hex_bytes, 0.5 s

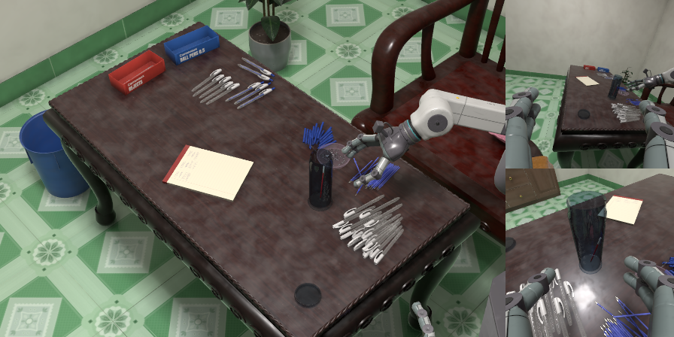R 182 1292 1204, -80 59 -10, -12 0 99, 90, tips 0 -54 146, 12 53 147, -12 53 147. L 181 1156 659, -51 10 85, 85 -13 52, 126, tips 0 75 145, 12 -74 147, -12 -74 147. Camera 1412, -4 73 68, 100 6 0

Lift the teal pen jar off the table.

82D7FC9C38008008005EE80084C8018007B98008007B9800800800800800800800000800800800800800800800800800
